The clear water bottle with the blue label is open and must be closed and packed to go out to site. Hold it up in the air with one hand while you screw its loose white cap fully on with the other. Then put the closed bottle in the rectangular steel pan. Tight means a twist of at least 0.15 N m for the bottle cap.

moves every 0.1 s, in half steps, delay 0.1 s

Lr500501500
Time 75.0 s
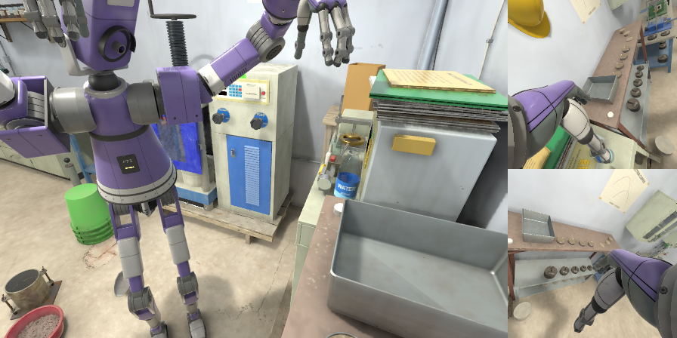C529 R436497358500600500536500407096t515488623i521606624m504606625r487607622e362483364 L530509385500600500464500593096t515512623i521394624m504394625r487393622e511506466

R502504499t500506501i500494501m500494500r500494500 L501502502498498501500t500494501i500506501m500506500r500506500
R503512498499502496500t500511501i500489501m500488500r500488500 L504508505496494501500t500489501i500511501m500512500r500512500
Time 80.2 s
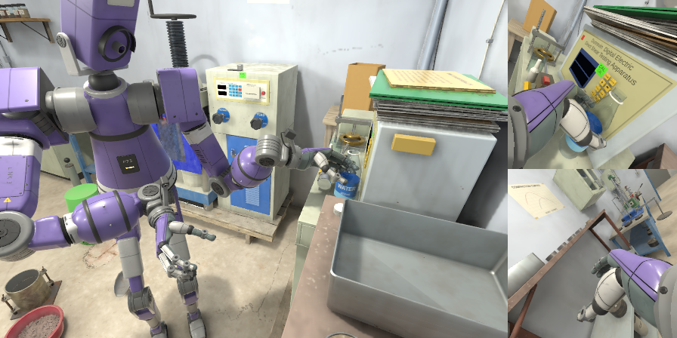C529 R471605351593523472471500404077t515500625i521593626m504593625r488594622e371593351 L564582395573534441437500422062t515493625i521416625m504415625r488414622e475618444

Lt500497500i500505500m500505500r500505500
Lt500497500i500505500m500505500r500505500
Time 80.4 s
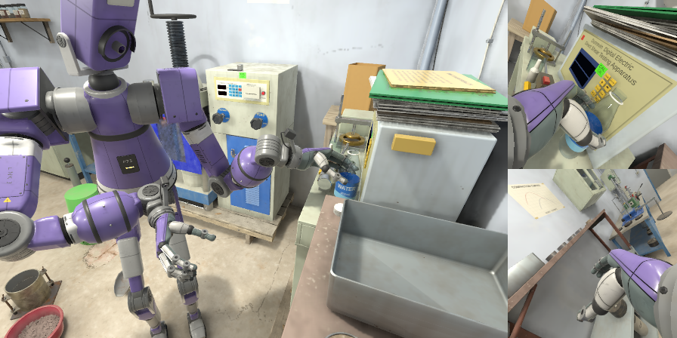C529 R471605351593523472471500404077t515500625i521593626m504593625r488594622e371593351 L564582395573534441438500422057t515491625i521420625m504419625r488418622e475618444

Lt500496500i500505500m500505500r500505500
Lt500501500i500500501m500505500r500505500
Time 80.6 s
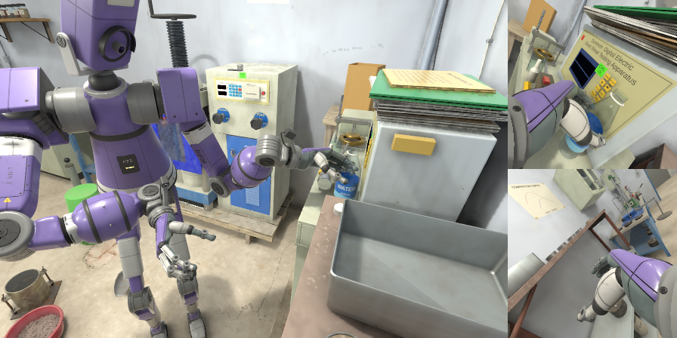C529 R471605351593523472471500404077t515500625i521593626m504593625r488594622e371593351 L564582395573534441438500422054t515491625i521422625m504421625r488421622e475618444

Lt500495500i500502500m500501500r500506500
Lt501482498i500508499m500503499r500504500
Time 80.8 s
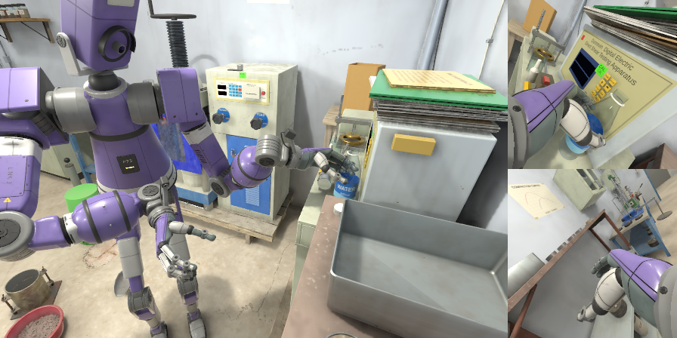C529 R471605351593523472471500404077t515500625i521593626m504593625r488594622e371593351 L564582395573534441438500422054t515492625i521422626m504423626r488423622e475618444

Lt501471495i500515497m500505498
L500498500t501470495i500515497m500507498r500504499
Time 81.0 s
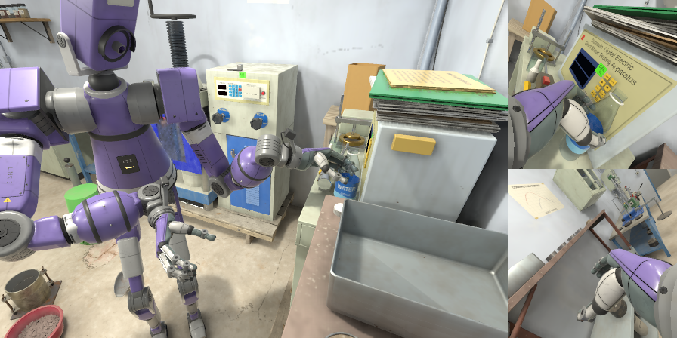C529 R471605351593523472471500404077t515500625i521593626m504593625r488594622e371593351 L564582395573534441438500422051t516489625i521423625m504423625r487424622e475618444

L500488500500502500500t501469494i499519496m500511498r500505499
L497476500500506500500
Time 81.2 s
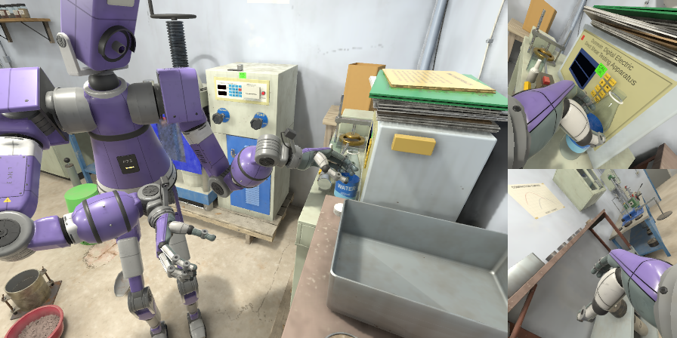C529 R471605351593523472471500404077t515500625i521593626m504593625r488594622e371593351 L564582395573534441437500422049t516487624i521424625m504423625r487424622e475618444

L494464499500514500500e524490512
L489460498500522500500e528488522
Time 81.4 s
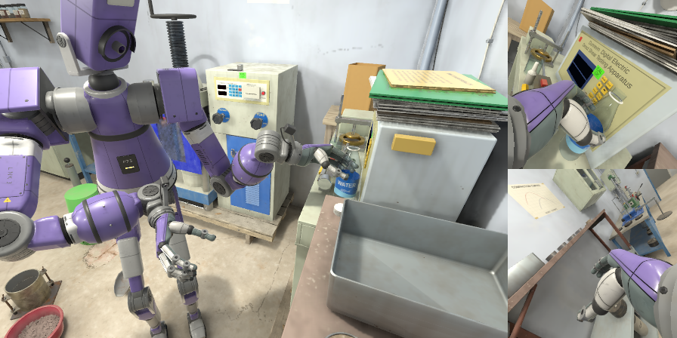C529 R471605351593523472471500404077t515500625i521593626m504593625r488594622e371593351 L563578395571534439435500424048t516488625i521424625m504424625r487425622e477617444

L482466499500534500500e520490538
L476474498500544500500e513490555
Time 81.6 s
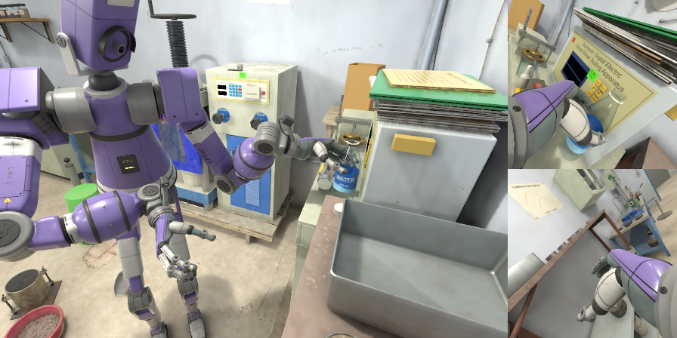C529 R471605351593523472472500404077t515500625i521593626m504593625r488594622e371593351 L561574395565534432428500431048t516488625i520425625m504425625r487425622e480616447

L472480498500548500500e508488566
L470484497500552500500t500470493r501505499
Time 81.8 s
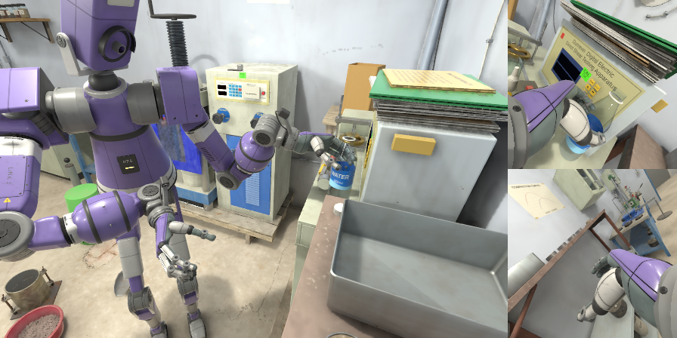C529 R471605351593522472471500404077t515500625i521593626m504593625r488594622e371593351 L558571394552534422417500445048t516488625i520425625m504425625r487425622e481615452

L469490495500552500500
L467492492500552500500
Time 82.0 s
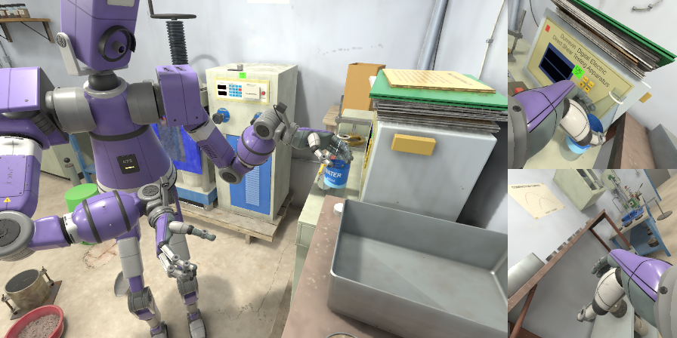C529 R471605351593523472471500404077t515500625i521593626m504593625r488594622e371593351 L554570393536535413407500462048t516488625i520425625m504425625r487425622e482613459

L469494488500552500500
L467496485500552500500
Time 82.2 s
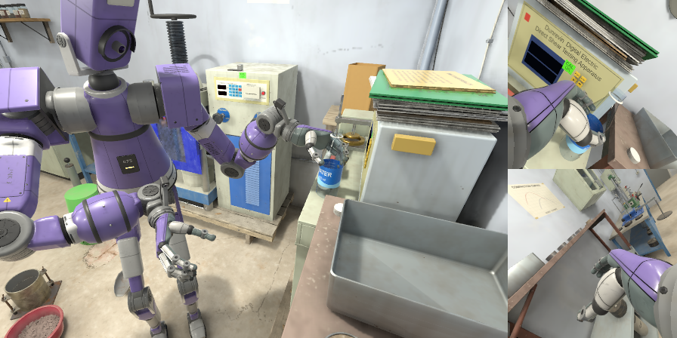C529 R471605351593523472471500404077t515500625i521593626m504593625r488594622e371593351 L550569392518535408402500481048t516488624i520425625m504425625r488425622e483611466

L463500480498552501500
L461504474498552501500t499470494r500504499
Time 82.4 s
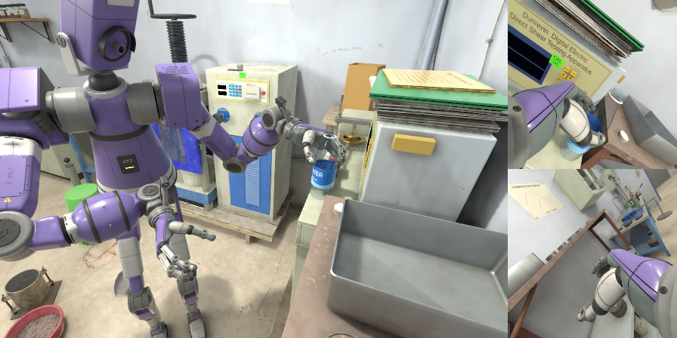C529 R471605351593523472471500404077t515500625i521593626m504593625r488594622e371593351 L545569390500535406400500500048t516488624i520425625m504425625r488425622e484609471

L458508466500552500500
L455514458500550500500
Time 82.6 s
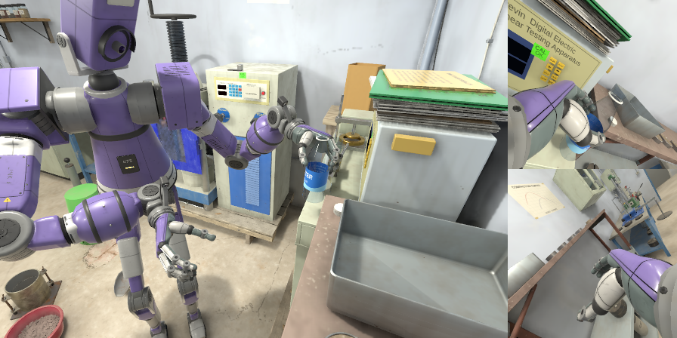C529 R471605351593523472471500404077t515500625i521593626m504593625r488594622e371593351 L540569387481534408402500520048t516488624i520425625m504425625r487425622e486606475

L448520449500544500500
L440526437500540500500
